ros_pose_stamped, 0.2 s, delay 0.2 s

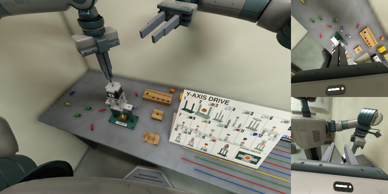R 501 56 1260, -79 55 -26, 57 82 0, 40. L 465 219 1105, 0 0 -100, 75 -66 0, 3. Base. Head 9 50. Camera 132 13 1398, 63 10 -77, 15 -99 0
right_pose: {position: {x: 0.5006, y: 0.0564, z: 1.2596}, orientation: {x: -0.238, y: -0.756, z: -0.182, w: 0.582}}
right_gripper: {position: 0.0401}
left_pose: {position: {x: 0.4646, y: 0.2188, z: 1.1053}, orientation: {x: -0.911, y: -0.412, z: 0.002, w: 0.002}}
left_gripper: {position: 0.0031}
base: {forward: 0.0000, left: 0.0000, turn_left: 0.000}
head: {pan: 0.151, tilt: 0.872}

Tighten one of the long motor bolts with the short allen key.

right_pose: {position: {x: 0.5002, y: 0.0565, z: 1.2598}, orientation: {x: -0.238, y: -0.756, z: -0.182, w: 0.582}}
left_pose: {position: {x: 0.4642, y: 0.2184, z: 1.1005}, orientation: {x: -0.859, y: -0.512, z: 0.003, w: 0.001}}
left_gripper: {position: 0.0004}
head: {pan: 0.151, tilt: 0.870}
